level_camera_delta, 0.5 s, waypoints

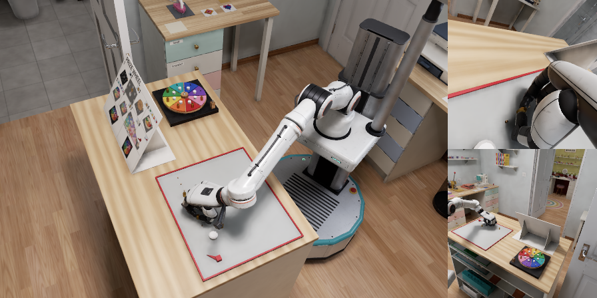R -34 1259 757, -6 100 4, -86 -7 50, 0, tips 24 50 154, 26 78 156, 9 62 90, -14 59 81, -31 59 73. Base. Camera 1267, 4 75 66, 100 -5 0

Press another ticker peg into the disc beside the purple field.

R500485500t502512495i502489494m500501499r500503499l500500499 B500500500
